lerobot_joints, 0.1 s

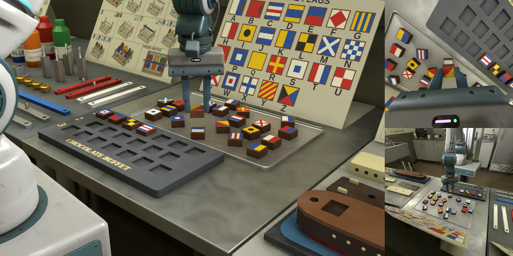R joints -8 35 8 106 -8 39 -28, 544 123 75, 1 0 -100, -75 66 -1, 29. Torso joints 528. Camera -62 -542 423, 61 68 -41, 74 -67 -2
{"j1.pos": -8.3, "j2.pos": 35.3, "j3.pos": 7.9, "j4.pos": 106.1, "j5.pos": -7.8, "j6.pos": 38.8, "j7.pos": -28.2, "grip.pos": 26, "t1.pos": 527.8}

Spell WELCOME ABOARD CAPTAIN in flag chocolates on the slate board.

{"j1.pos": -5.5, "j2.pos": 32.4, "j3.pos": 13.8, "j4.pos": 113.1, "j5.pos": -12.7, "j6.pos": 35.8, "j7.pos": -43.4, "grip.pos": 0, "t1.pos": 527.8}
